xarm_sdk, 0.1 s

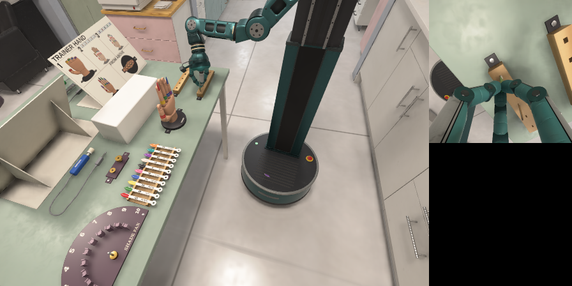R 187 -443 930, 1 -9 -100, -79 -61 4, 0, tips 0 -7 153, 8 5 153, -7 4 153. Base. Camera 922 9 1556, -54 -30 -79, -41 91 -7
arm.set_servo_cartesian([187.4, -443.2, 929.7, 177.5, -4.3, -52.5])
arm.set_gripper_position(0)
arm.move_thumb(0.0, -7.4, 152.8)
arm.move_index(7.9, 4.6, 153.1)
arm.move_middle(-7.1, 4.1, 153.3)
base.move(0.0, 0.0, 0.0)

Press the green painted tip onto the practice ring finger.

arm.set_servo_cartesian([200.3, -444.8, 956.6, 177.5, -4.3, -53.5])
arm.set_gripper_position(8)
arm.move_thumb(0.0, 7.6, 143.8)
arm.move_index(-11.1, -6.4, 140.1)
arm.move_middle(9.9, -5.9, 140.3)
